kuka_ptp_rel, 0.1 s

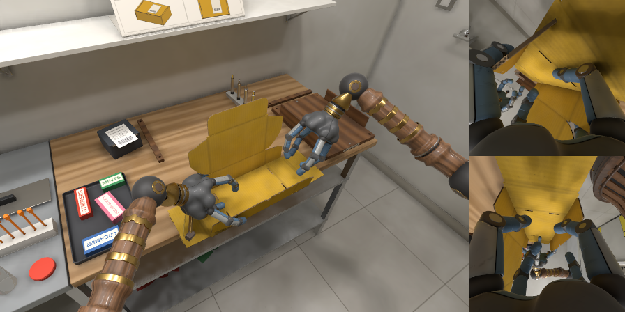R joints 49 50 -63 94 81 -95 -111, 702 -169 953, -2 60 -80, -81 45 36, 116, tips 0 -55 179, 33 0 179, 0 81 182, -30 0 179. L joints 54 58 -88 90 101 -63 -63, 709 94 889, 3 -77 -64, -2 64 -77, 53, tips 0 30 177, 91 0 178, 0 -42 179, -94 -3 178. Torso joints 344. Base. Camera 263 338 1607, 60 -36 -72, -49 -87 3

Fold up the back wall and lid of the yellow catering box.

R: PTP_REL {A1 0.16, A2 0.01, A3 0.42, A4 -0.70, A5 0.37, A6 -0.35, A7 1.76}
R: GRIP(115.7)
L: GRIP(58.7)
L: SET_thumb({thumb_x 0.0, thumb_y -5.0, thumb_z -0.4})
L: SET_index({index_x 5.0, index_y -0.8, index_z 0.1})
L: SET_ring({ring_x -4.7, ring_y 6.6, ring_z 0.7})
